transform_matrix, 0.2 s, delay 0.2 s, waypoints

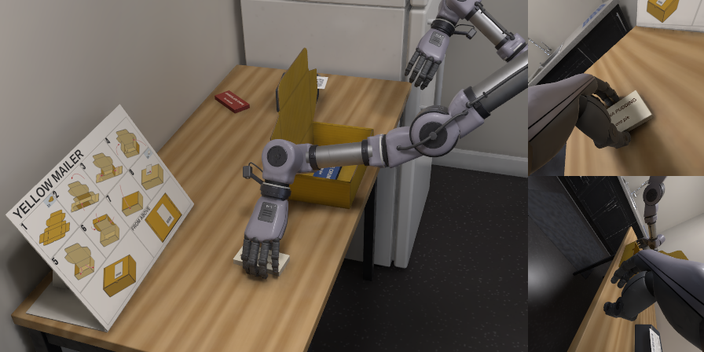R 486 -108 955, 33 20 -92, -30 95 10, 37, tips 15 21 124, 23 73 125, 5 73 126, -13 74 122, -34 74 109. L 514 648 864, 0 0 -100, 18 -98 0, 63, tips 15 -11 124, 24 -88 125, 5 -89 125, -15 -93 122, -36 -83 109. Base. Camera -153 1476 1809, 50 -65 -57, -82 -57 -7
right matrix: -0.894 -0.300 0.333 0.486 -0.245 0.949 0.199 -0.108 -0.376 0.096 -0.922 0.955; gripper: 0.037; thumb: 0.015 0.021 0.124; index: 0.023 0.073 0.125; middle: 0.005 0.073 0.126; ring: -0.013 0.074 0.122; little: -0.034 0.074 0.109
left matrix: 0.983 0.184 0.002 0.514 0.184 -0.983 0.004 0.648 0.003 -0.003 -1.000 0.864; gripper: 0.063; thumb: 0.015 -0.011 0.124; index: 0.024 -0.088 0.125; middle: 0.005 -0.089 0.125; ring: -0.015 -0.093 0.122; little: -0.036 -0.083 0.109
base: 0.000 0.000 0.000

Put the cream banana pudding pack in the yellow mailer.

right matrix: -0.894 -0.300 0.333 0.486 -0.245 0.949 0.199 -0.108 -0.376 0.096 -0.922 0.956; gripper: 0.039; thumb: 0.015 0.020 0.125; middle: 0.005 0.074 0.126; ring: -0.014 0.074 0.122; little: -0.033 0.074 0.109
left matrix: 0.983 0.184 0.001 0.513 0.184 -0.983 0.004 0.648 0.002 -0.003 -1.000 0.864; gripper: 0.039; thumb: 0.015 -0.016 0.124; index: 0.024 -0.079 0.125; middle: 0.005 -0.081 0.125; ring: -0.015 -0.086 0.122; little: -0.034 -0.075 0.109
